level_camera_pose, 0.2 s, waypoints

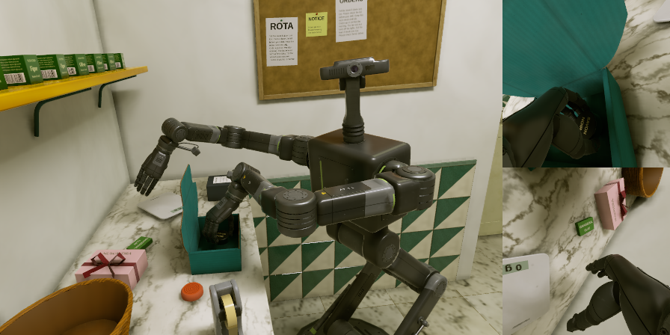R -401 440 1139, -52 70 49, -23 43 -87, 95, tips 15 -7 124, 21 102 125, 4 105 125, -12 103 122, -28 102 104. L -142 574 951, 0 100 0, 91 0 42, 49, tips 15 -13 124, 21 -78 126, 4 -78 126, -12 -71 122, -28 -73 109. Base. Camera 608, -2 34 94, 100 7 0
R400610535448570549477543413095t500500500i500500500m500500500r500500500l500500500 L465644488500600500591500542049t500500500i500500500m500500500r500500500l500500500 B500500500

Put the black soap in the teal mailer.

R399614525458581542476535409094t500499500m500498500 L464633488500600500591500541060t500507500i500491500m500492500r500487500l500487500
